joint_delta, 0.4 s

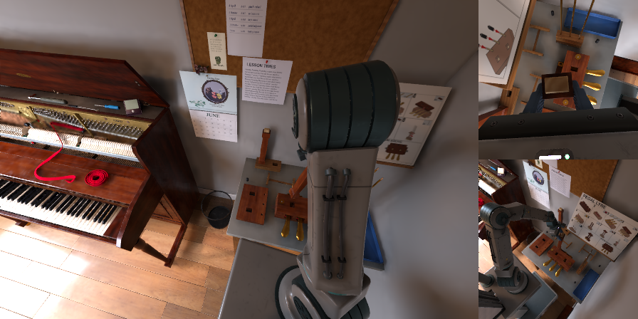R joints -44 24 -37 119 -17 36 -91, 510 4 365, 17 -39 -91, -91 -41 0, 44. Torso joints 592. Base. Camera -2 172 920, 62 18 -76, 28 -96 0

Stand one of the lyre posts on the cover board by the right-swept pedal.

R487527411533469526632490
